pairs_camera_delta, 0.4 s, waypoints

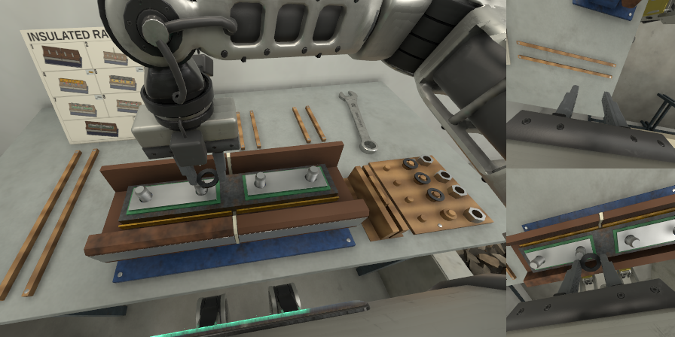R -74 10 312, 1 61 79, 99 -12 8, 36. L -472 31 243, 0 61 79, 14 78 -61, 44. Base. Head -8 53. Camera 443, 0 -61 -79

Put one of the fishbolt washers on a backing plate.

R: position x=-94 y=+9 z=-1 rotation rx=+0.3 ry=-0.3 rz=+0.3 grip=-36 | L: position x=+0 y=+0 z=+0 rotation rx=+0.0 ry=+0.1 rz=+0.0 | base forward=+0 left=+0 turn_left=+0.0
